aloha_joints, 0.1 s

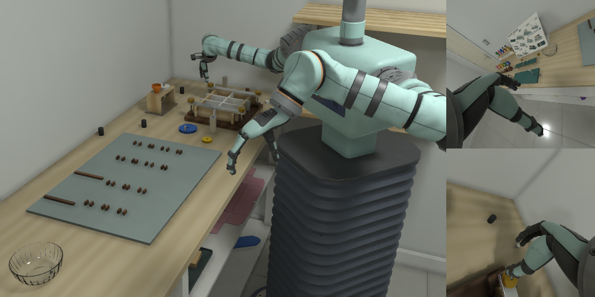R joints -24 55 50 75 53 -93 85, 113 -816 102, 0 0 -100, -22 -98 0, 47, tips 7 4 104, 20 63 105, 5 64 105. L joints 72 88 -44 113 108 -93 73, 484 315 361, 0 0 -100, -100 0 0, 81, tips 13 10 103, 18 -89 104, 3 -90 105. Torso joints 293. Base. Camera 886 1017 828, -38 -79 -48, -91 42 2
[1.256, 1.539, -0.759, 1.975, 1.890, -1.625, 1.280, 1.00, 0.013, 0.010, 0.103, 0.018, -0.089, 0.104, 0.003, -0.090, 0.105, -0.413, 0.953, 0.871, 1.315, 0.929, -1.617, 1.490, 0.58, 0.007, 0.004, 0.104, 0.020, 0.063, 0.105, 0.005, 0.064, 0.105, 0.293, 0.000, 0.000, 0.000]

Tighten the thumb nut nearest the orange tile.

[1.258, 1.536, -0.761, 1.974, 1.889, -1.627, 1.283, 1.00, 0.013, 0.010, 0.103, 0.018, -0.089, 0.104, 0.003, -0.090, 0.105, -0.422, 0.962, 0.893, 1.335, 0.954, -1.653, 1.494, 0.51, 0.011, 0.013, 0.105, 0.020, 0.063, 0.105, 0.005, 0.064, 0.105, 0.293, 0.000, 0.000, 0.000]
